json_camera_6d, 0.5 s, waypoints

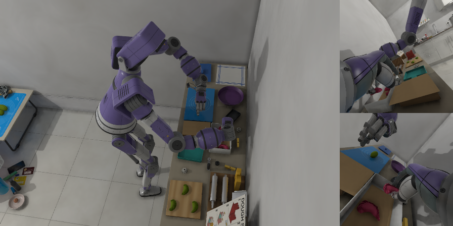R 336 90 1895, 10 39 92, 13 -92 37, 15, tips 15 32 124, 24 63 125, 6 62 125, -10 41 63. L 175 1 1922, -6 98 20, -2 -20 98, 4, tips 15 -33 124, 15 -61 126, 6 -44 75, -10 -40 66. Base. Camera 1631, -5 -63 -78
{"right": {"position": [0.336, 0.090, 1.895], "rotation": [-0.986, -0.087, 0.140, 0.134, -0.918, 0.373], "gripper": 0.015, "thumb": [0.015, 0.032, 0.124], "index": [0.024, 0.063, 0.125], "middle": [0.006, 0.062, 0.125], "ring": [-0.010, 0.041, 0.063]}, "left": {"position": [0.175, 0.001, 1.922], "rotation": [-0.998, -0.054, -0.033, -0.021, -0.204, 0.979], "gripper": 0.004, "thumb": [0.015, -0.033, 0.124], "index": [0.015, -0.061, 0.126], "middle": [0.006, -0.044, 0.075], "ring": [-0.010, -0.040, 0.066]}, "base": [0.000, 0.000, 0.000]}

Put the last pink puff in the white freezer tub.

{"right": {"position": [0.339, 0.120, 1.933], "rotation": [-0.986, -0.087, 0.140, 0.134, -0.918, 0.374], "gripper": 0.013, "thumb": [0.015, 0.033, 0.123], "index": [0.024, 0.062, 0.125], "middle": [0.006, 0.062, 0.125], "ring": [-0.010, 0.041, 0.064]}, "left": {"position": [0.175, 0.001, 1.922], "rotation": [-0.998, -0.054, -0.033, -0.021, -0.204, 0.979], "gripper": 0.005, "thumb": [0.014, -0.033, 0.124], "index": [0.015, -0.061, 0.125], "middle": [0.006, -0.044, 0.075], "ring": [-0.010, -0.040, 0.066]}, "base": [0.000, 0.000, 0.000]}
